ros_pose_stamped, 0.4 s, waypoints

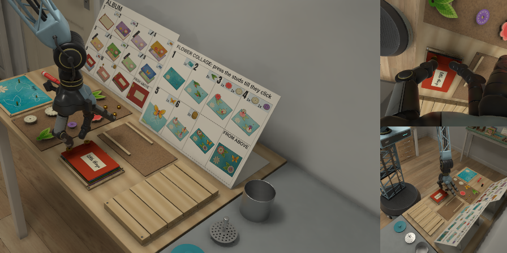R 720 46 892, 0 1 -100, 100 9 1, 25, tips 0 -26 176, 30 123 158, 0 23 178, -30 125 157. Base. Camera 110 -757 1666, 67 45 -59, 61 -79 10
pose: {position: {x: 0.7195, y: 0.0460, z: 0.8919}, orientation: {x: -0.676, y: -0.737, z: -0.006, w: 0.002}}
gripper: {position: 0.0253}
thumb: {thumb_x: 0.0000, thumb_y: -0.0256, thumb_z: 0.1759}
index: {index_x: 0.0303, index_y: 0.1233, index_z: 0.1583}
middle: {middle_x: 0.0000, middle_y: 0.0230, middle_z: 0.1784}
ring: {ring_x: -0.0303, ring_y: 0.1250, ring_z: 0.1567}
base: {forward: 0.0000, left: 0.0000, turn_left: 0.000}

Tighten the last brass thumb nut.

pose: {position: {x: 0.7054, y: 0.0484, z: 0.8922}, orientation: {x: -0.316, y: -0.949, z: -0.008, w: 0.005}}
gripper: {position: 0.0249}
thumb: {thumb_x: 0.0000, thumb_y: -0.0261, thumb_z: 0.1763}
index: {index_x: 0.0303, index_y: 0.1252, index_z: 0.1566}
middle: {middle_x: 0.0000, middle_y: 0.0236, middle_z: 0.1785}
ring: {ring_x: -0.0303, ring_y: 0.1244, ring_z: 0.1568}
base: {forward: 0.0001, left: 0.0000, turn_left: 0.000}
